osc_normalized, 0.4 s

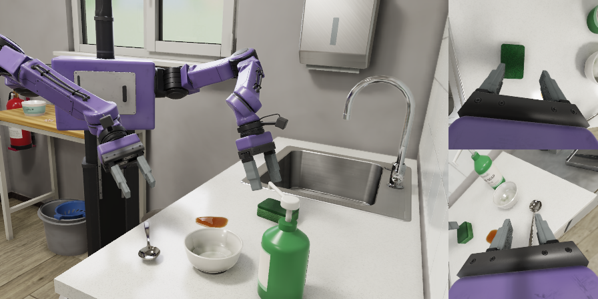R 667 86 1030, 72 37 -59, 28 -93 -24, 48. L 635 404 1011, 37 24 -90, 53 -85 -1, 73. Camera 1435 57 1348, -92 27 -29, 26 96 5

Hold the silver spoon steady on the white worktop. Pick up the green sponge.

[0.146, 0.034, -0.320, -0.085, 0.105, -0.279, -0.03, -0.003, 0.094, -0.162, -0.012, 0.011, 0.109, -0.54]
